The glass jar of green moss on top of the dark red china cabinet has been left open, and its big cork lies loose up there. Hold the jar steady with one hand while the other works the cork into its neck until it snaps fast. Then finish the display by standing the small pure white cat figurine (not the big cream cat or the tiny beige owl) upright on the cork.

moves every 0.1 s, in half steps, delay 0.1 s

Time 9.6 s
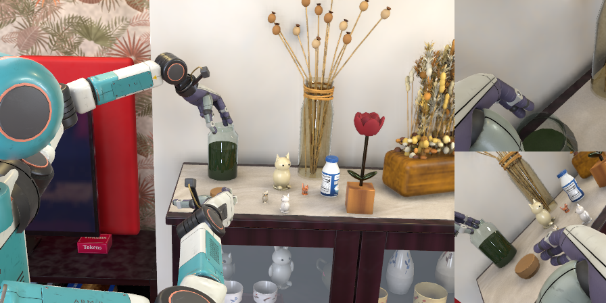C519 R488628546450521584586500551093t515485619i521609616m504611620r487611617l472607595e487621412 L499606624540590482459500409075t515498622i524408622m506408623r491469578l482468570e400583567

hold
hold
Lt500496500i500503501m500503500
Lt500493500i500507501m500507500
Lt500490500i500510501m500510500
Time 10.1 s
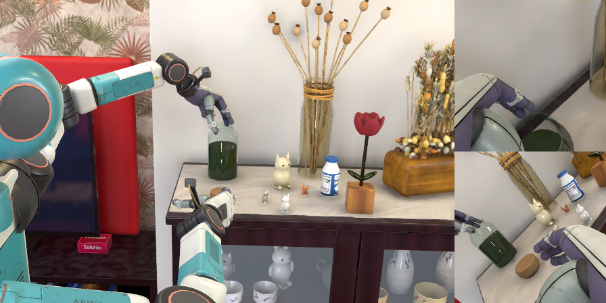C519 R488628546450521584586500551093t515485619i521609616m504611620r487611617l472607595e487621412 L499606623540590482459500409069t515495622i524411623m506410623r491469578l482468570e400583567

Lt500490500i500511500m500511500
Lt500492500i500509500m500499500
Lt500497499i500499500m500503499
Lt500496499m500504499r500500498l501500499
Lt500498499i499500500m500506499r500501497l501501498
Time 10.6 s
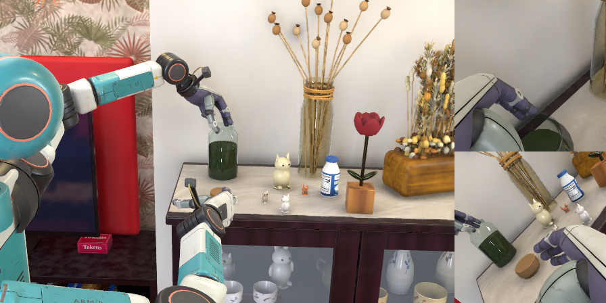C519 R488628546450521584586500551093t515485619i521609616m504611620r487611617l472607595e487621412 L499606624540590482459500409061t515489622i524415623m506411623r491469578l482468570e400583567

Lt500496500i499505500m500509500r500501496
Ll501500498
Li500504500m500508500
L500500498t501494500i500502500m500506499l501500499
L500494498
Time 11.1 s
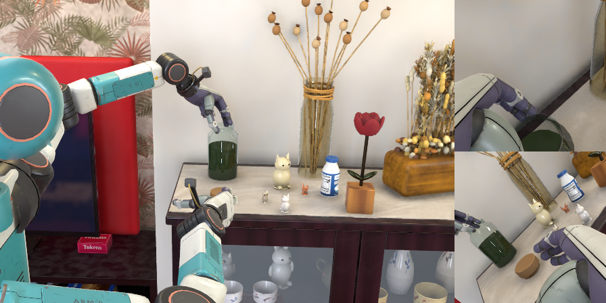C519 R488628546450521584586500551093t515485619i521609616m504611620r487611617l472607595e487621412 L499606624540590482459500409060t515490622i524418623m506413623r492470575l482468567e400583567

L498490498r500500499
L498486498t501492499i500503500m500507499
L498488498m500506500
Li500503500m500506500
Li500502500m500506500
